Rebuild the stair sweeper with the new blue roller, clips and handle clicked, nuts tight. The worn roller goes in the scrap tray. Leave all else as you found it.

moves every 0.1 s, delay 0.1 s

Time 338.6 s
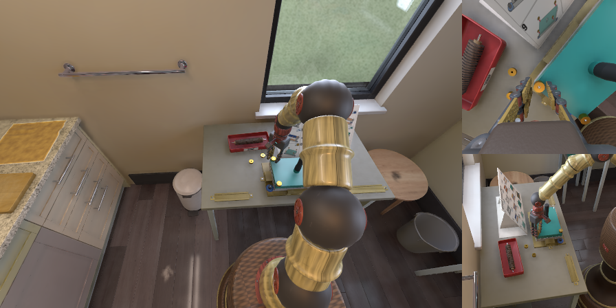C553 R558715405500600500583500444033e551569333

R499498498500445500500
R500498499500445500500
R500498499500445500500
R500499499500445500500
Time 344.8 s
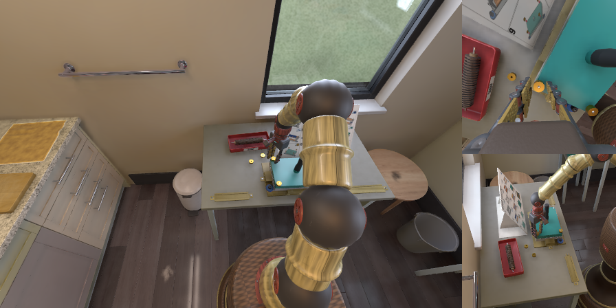C553 R558715405500600499553500415035e551569333

R499498498
hold
hold
R499494499
R499489499500500500507
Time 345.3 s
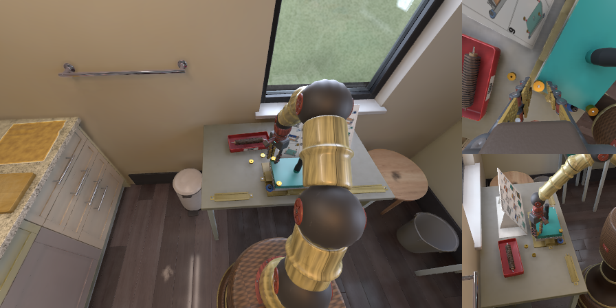C553 R558715404500600499553500415035e551568333

R497485500501496500500
R494483500501491500500
R485484503500486499500
R474488507500483499500
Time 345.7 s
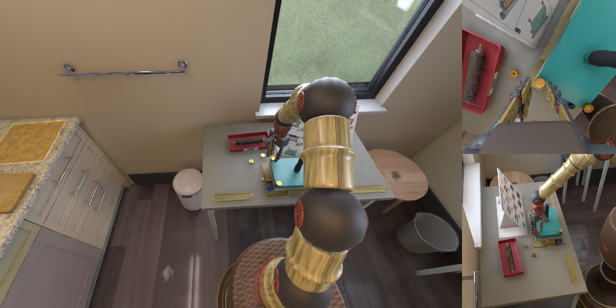C553 R556709405500600500561500420037e549565330

R467494509500482500500
R465497509500481500500
R465502508500481500500
R467508508500481501500
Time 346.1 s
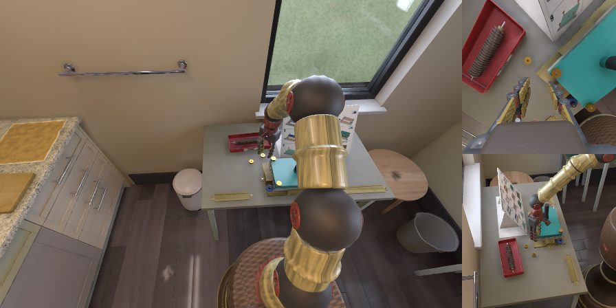C553 R543707409501600500580500440042e542566332

R473518506500481501500
R480524505501481500500
R486527503501481500500
R492524501500482501500
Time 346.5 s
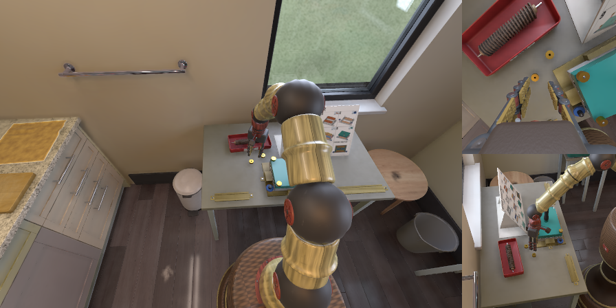C553 R532716412501600500594499466042e537573338

R497520500500482501500
R499516500501481501500
R500511499501481500500
R500507499501482500500
